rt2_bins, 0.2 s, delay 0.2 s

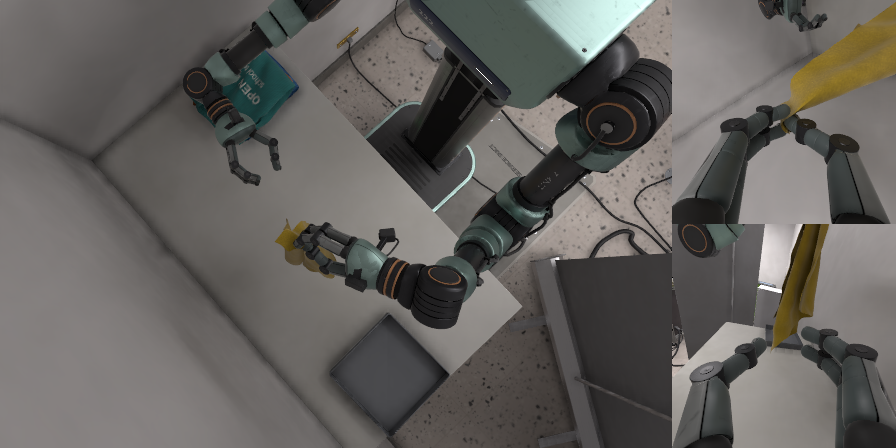R 486 -153 299, 10 99 -4, 96 -9 28, 38, tips 0 -28 145, 12 27 146, -12 27 146. L 524 44 544, 38 -84 -38, 35 51 -78, 0, tips 0 9 144, 12 -1 145, -12 -3 143. Base. Camera 524 115 1322, -7 -7 -99, -74 67 0

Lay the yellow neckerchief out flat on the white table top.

0 131 132 132 145 142 126 177 128 128 128 128 128 128 128 128 128 128 123 128 127 127 124 255 128 128 128 128 128 128 128 128 128 128 128 128
